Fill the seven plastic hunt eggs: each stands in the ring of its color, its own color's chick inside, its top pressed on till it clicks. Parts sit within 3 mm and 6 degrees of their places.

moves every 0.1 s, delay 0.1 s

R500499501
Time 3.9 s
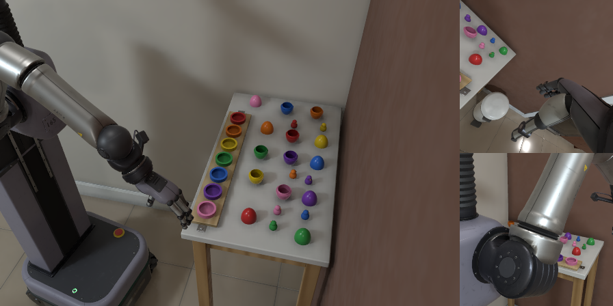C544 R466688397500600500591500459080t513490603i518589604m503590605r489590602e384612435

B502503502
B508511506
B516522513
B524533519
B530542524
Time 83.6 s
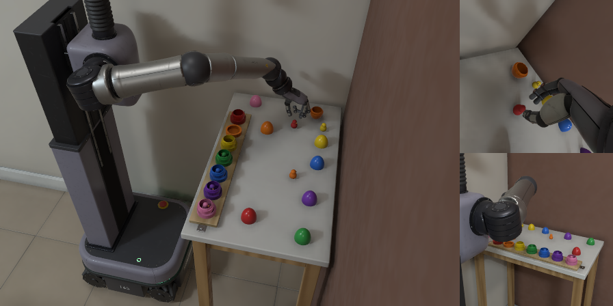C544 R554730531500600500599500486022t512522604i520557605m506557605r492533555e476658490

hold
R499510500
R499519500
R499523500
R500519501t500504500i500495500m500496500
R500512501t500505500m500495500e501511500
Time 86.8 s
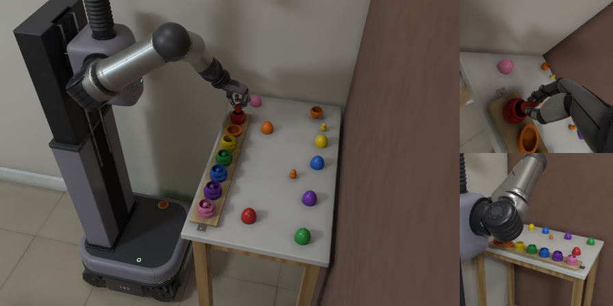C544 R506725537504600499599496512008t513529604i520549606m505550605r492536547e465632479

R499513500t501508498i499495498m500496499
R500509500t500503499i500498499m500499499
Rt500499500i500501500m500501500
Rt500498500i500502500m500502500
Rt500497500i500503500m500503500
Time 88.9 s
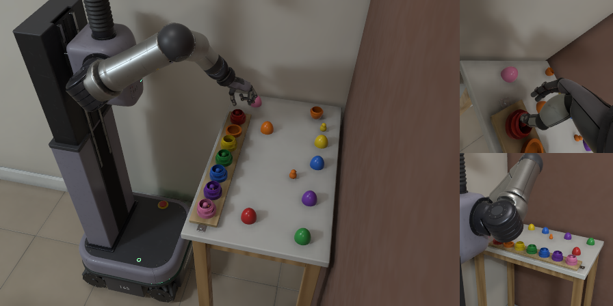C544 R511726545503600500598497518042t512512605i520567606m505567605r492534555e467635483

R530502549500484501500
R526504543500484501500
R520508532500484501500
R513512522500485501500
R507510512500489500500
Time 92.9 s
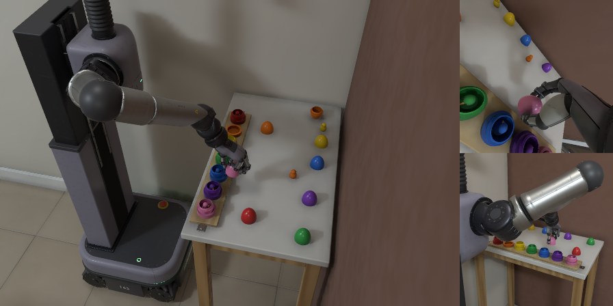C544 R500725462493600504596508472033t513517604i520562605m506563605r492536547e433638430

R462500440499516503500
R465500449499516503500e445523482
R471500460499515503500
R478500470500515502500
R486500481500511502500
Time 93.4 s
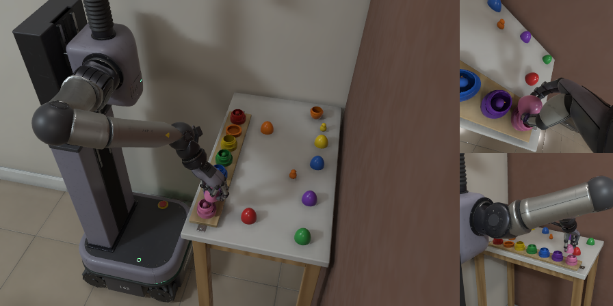C544 R487725441491599506587511452033t513517604i520562605m506563605r492536547e409645421

hold
hold
hold
hold
R500499501499500500500
hold
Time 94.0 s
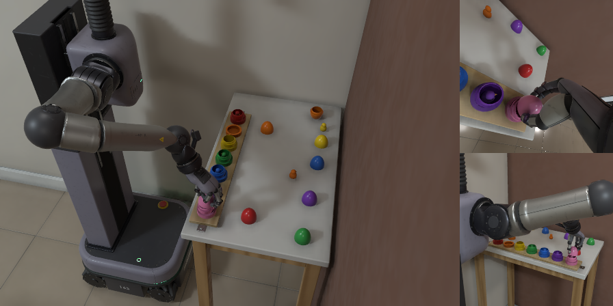C544 R484725437490599507583513446034t513516604i520562605m506563605r492536547e405647420

hold
R500503501t502518496i499491498m499492498
R499506501t503527492i498487497m499488496r500500501
R499508501t503529491i498486497m499487496
R499506501m500486496
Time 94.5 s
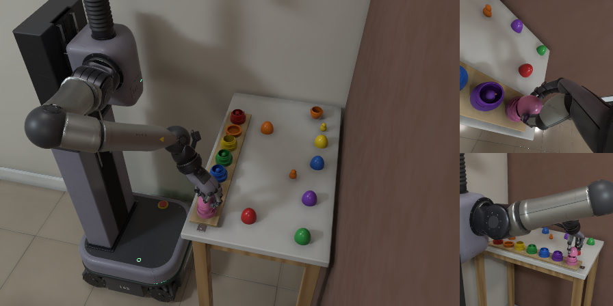C544 R484726437490599506583512446034t513516604i520562605m505563605r492536547e405647420

R498504502i499485497
R497502502
R498503502498500497500
R499503502496500493500
R500505502494500492500
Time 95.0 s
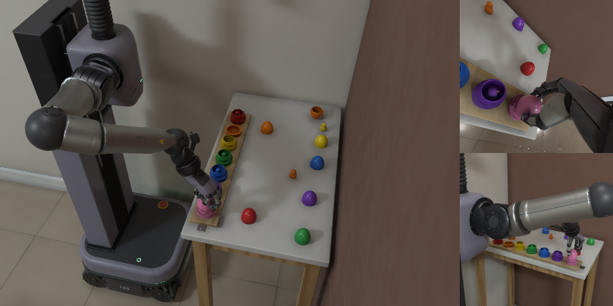C544 R483728437490599506583511446033t513517604i520562606m505563605r492536547e405649420

R500505502495500492500
R500507502496500494500
R500509502
R500511501
R500512500
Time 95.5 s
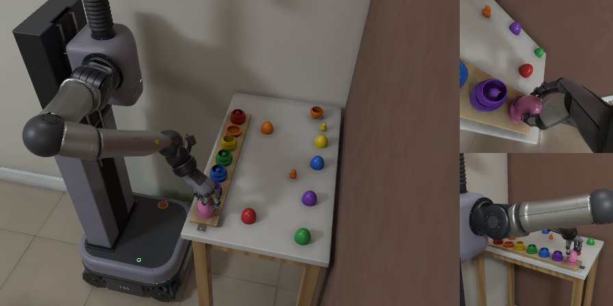C544 R483730438500600500584500445033t513516604i520562606m505563605r492536547e403653419

R500512500
hold
hold
hold
hold
hold
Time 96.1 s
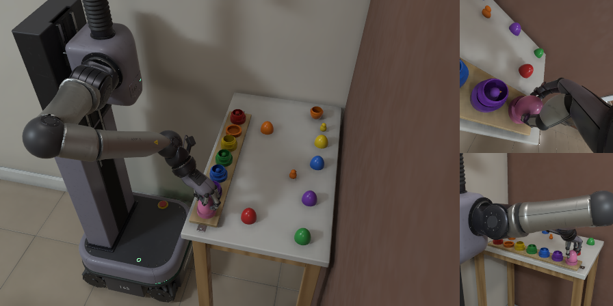C544 R483730438501600499584499445034t512516604i520561605m505563605r492536547e403654419

R500505500t503525493i498488497m500488497r500500499
R500500500t501511498i499495499m500495499r500500499e501492502
R500498500t500499500i500501500m500501500r500500501e503487504
R500496500t500498500i500502500m500502500r500500501e504482505
R500485501t500497500i500503500m500503500e505467511
R502472500t500497500i500504500m500504500e511442524
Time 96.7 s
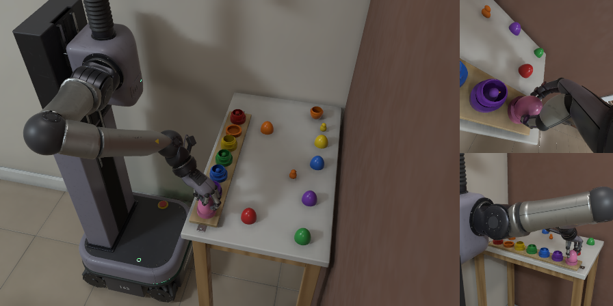C544 R483730438500600500584500445037t512513604i520563605m505564605r492536548e404650419

R517466495t501491500i500509500m500509500r500499503e521440529
R536469489t501493500m500506500r500499504
R555479484m500504500r500499505e543481516
R568489480t500501500i500501500m500500501r500499504e552495511
R573495479i500499500m500499500r500499504e558503512
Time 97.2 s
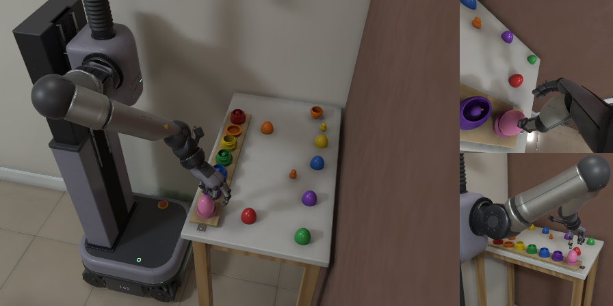C544 R491720435500600500584500445053t512506604i520572605m505572605r492535551e413633428

R575498479m500499500e561507515
R576499479e561513517
R576499479e559521517
R576502478e558530517
R574506478e556540517
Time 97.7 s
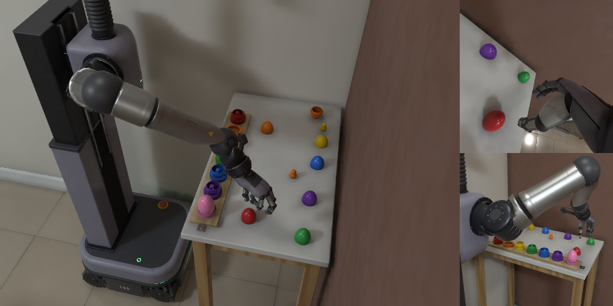C544 R520719426499600500584501445051t512508604i520571605m505571605r492534555e436636433

R566514481e551547517
R555521484
R537526489
R522527492
R510520496
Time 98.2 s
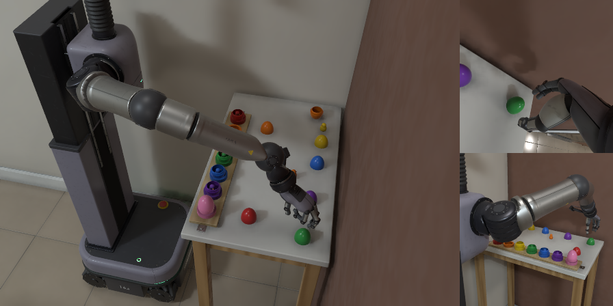C544 R545724418499600501584501445051t512508604i520571605m505571605r492534555e456653440

hold
hold
R499500500
hold
hold
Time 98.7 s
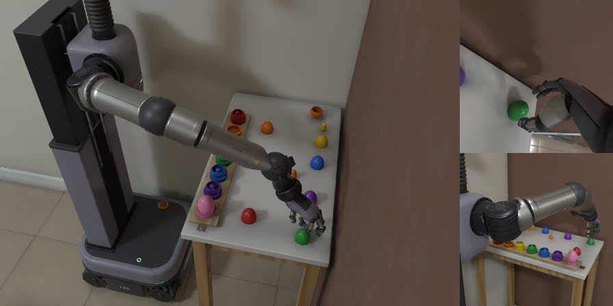C544 R548730417500600500584500445051t512508604i520571605m505571605r492534555e459658442

R499513500
R499526501t500501500
R499532501t500505500i500498500m500498500
R500527501t500504500i500497500m500497500
R500516500t500511500i500489500m500489500
R499508501t500511500i500488500m500488500
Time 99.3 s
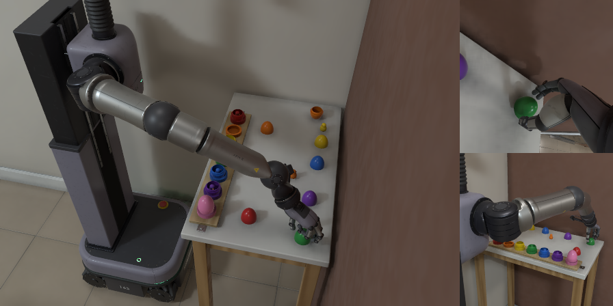C544 R548738417500600500584500445046t513511604i520570605m505570605r492534555e461662443

R499503501t500510500i500488500m500488500
R499499502t500503499i499500499m500501499
R498489502t501509498i499499499m500500499r500500498
R497476504t502515497i499497499m500498498
R490462513500499500500t502513498i499495499r500500497e485466491
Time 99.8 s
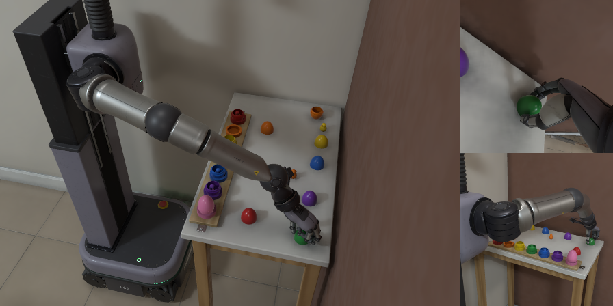C544 R548739417500600500584500445036t512515604i520564605m505564605r492534555e461663443

R480457527501497501500t501513498i499491499m500492498
R470464540501495502500i499490498m499491498r500500498
R463477549501495502500t501513497r500500498
R459489554501495503500r500500498
R457496557501495503500e482462506
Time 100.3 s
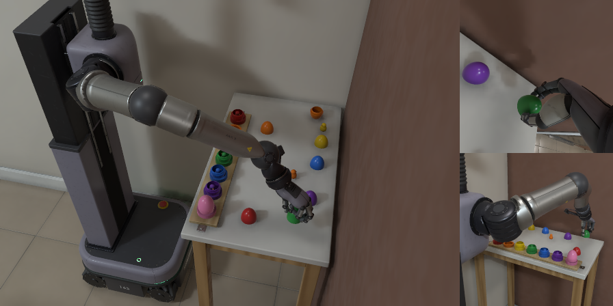C544 R541726427499600501586501449033t513517604i520563605m505562605r492534552e454647440

R456498558501495503500i499493499m500494499r500500498e483467506
R455499558501495503500
R455499558501494503500
R456500558501494503500r500501498
R457500558502494503500
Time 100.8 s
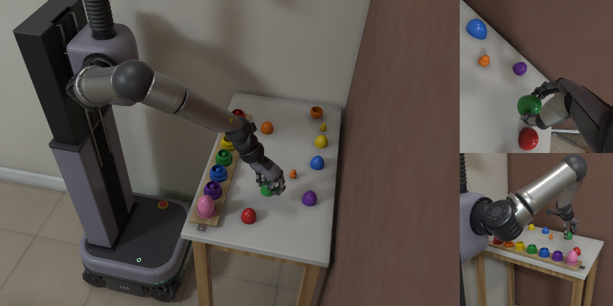C544 R524725449496600501589504455033t513517604i520563605m505562605r492534549e448634443

R457500558502495503500
R457500558502495503500e495488508
R457500557501495503500t500514497r500501499
R461499553501495503500
R465499547501495503500
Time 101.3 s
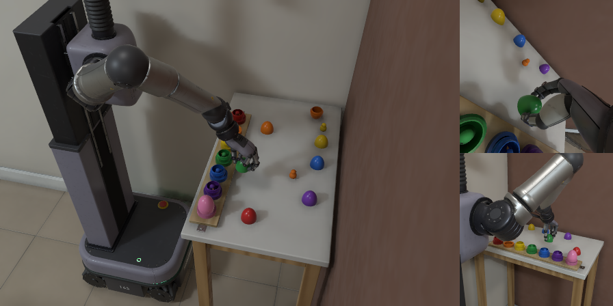C544 R508725472492600503592508461033t513517604i520563605m505562605r492535547e445627447

R472500538501494502500
R478500529501495502500
R486500518501496502500
hold
hold
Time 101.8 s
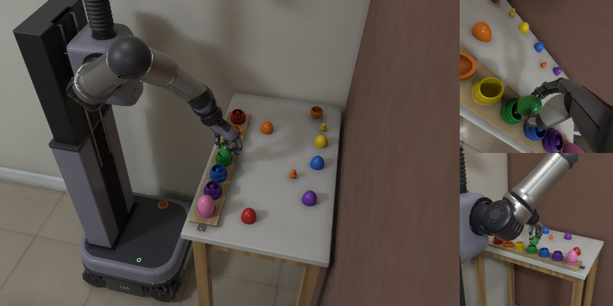C544 R497725486489599503594511468033t512517604i520563605m505562605r492536547e446625451

hold
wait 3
R501499502
hold
hold
R500500501
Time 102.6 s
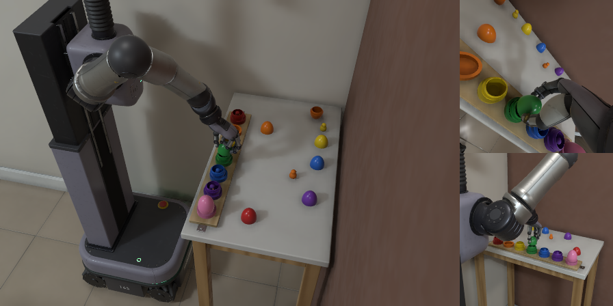C544 R496725487488599504594512469034t512516604i520563605m505563606r492536547e446625451

hold
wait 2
R499503500t501518496i500491498m500491497
R499506500t502527492i499486497m500487495r500500501
R499507500t503528491i499485497m500486495
R499506500t503529491i498485497m500485495
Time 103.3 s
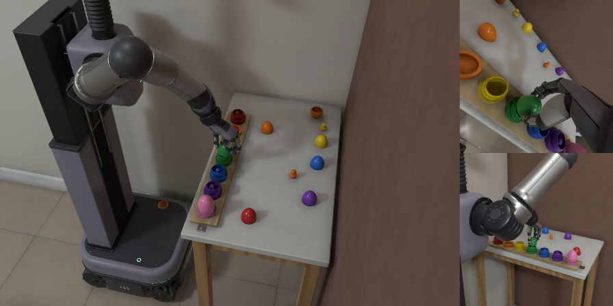C544 R496726487488599504594512469033t511516604i520563605m505563605r492536547e447625451

R498504501r500501500
R496503502499500499500
R496503502498500496500
R497503503497500492500
R498504503497500491500
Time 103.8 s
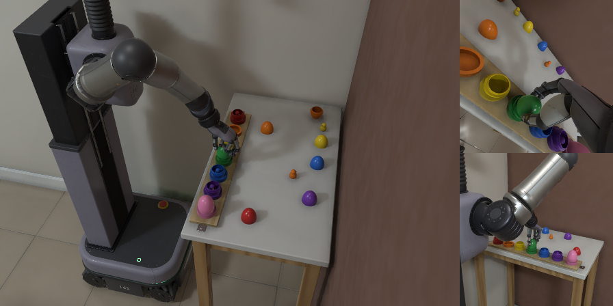C544 R495728487490599503594510469033t511517604i520562605m505562605r492537547e448626451

R498505503497500491500
R498507502498500493500
R498509502
R499511502
R500512501t505529491
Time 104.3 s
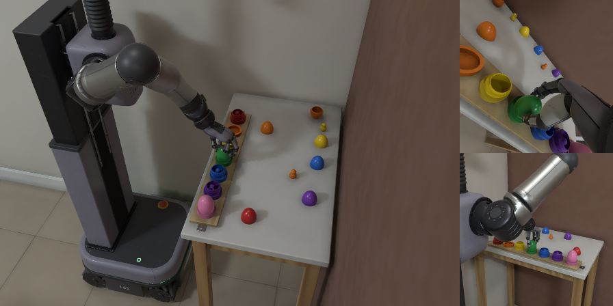C544 R495730487501600500595499468033t511516604i520563605m505563605r492537547e450629450

R500512501
hold
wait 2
R500505501t502516497i499492499m500493498
R500500501t500501500i500499500m500499500
R500499500t500498500i500501500m500501500
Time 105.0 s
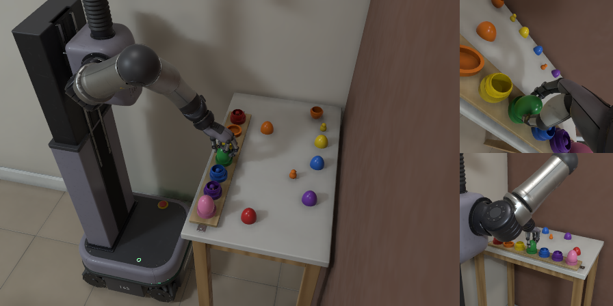C544 R495730488502600499595498469034t510516604i520563605m505563605r492537547e451630450

R500496500t500497500i500503500m500503500
R499485501t500497500i500504500m500504500
R502473501t501492500i500508500m500508500r500499502
R516467501500499500500t502492500i500507500m500507500r500499504
R534469500t502494500r500499504
